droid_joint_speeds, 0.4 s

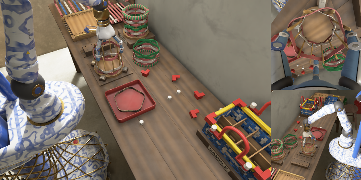R joints -30 15 -7 111 -1 54 0, 439 154 139, 3 -4 -100, 91 41 1, 136, tips 0 -80 146, 73 45 144, -54 32 147. Torso joints 476. Base. Camera 195 -593 757, 29 56 -77, 88 -48 -1

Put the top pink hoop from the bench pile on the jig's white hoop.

[0.00, 0.00, 0.00, 0.01, 0.01, 0.00, 0.00, 0.15, 0.000, 0.003, -0.001, -0.007, -0.005, -0.003, 0.005, 0.002, -0.004, 0.000, 0.000, 0.000, 0.000]
